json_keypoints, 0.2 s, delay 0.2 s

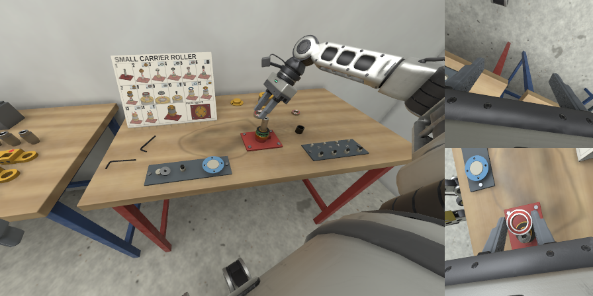R 472 -369 144, 15 48 -87, 95 -31 0, 41. L 305 265 183, 0 0 -100, 0 100 0, 110. Base. Camera 113 -37 421, 64 -32 -70, -45 -89 0
{"right": {"points": [453.7, -426.1, 247.7, 442.7, -359.4, 144.0, 500.7, -378.1, 143.7]}, "left": {"points": [305.0, 264.9, 303.2, 304.9, 329.8, 183.2, 305.0, 199.8, 183.3]}, "base": [0.0, 0.0, 0.000]}

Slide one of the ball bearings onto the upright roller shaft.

{"right": {"points": [449.1, -441.5, 243.4, 442.9, -376.6, 139.5, 491.3, -392.3, 139.3]}, "left": {"points": [304.9, 265.1, 302.9, 304.9, 329.9, 182.9, 305.0, 199.9, 183.0]}}
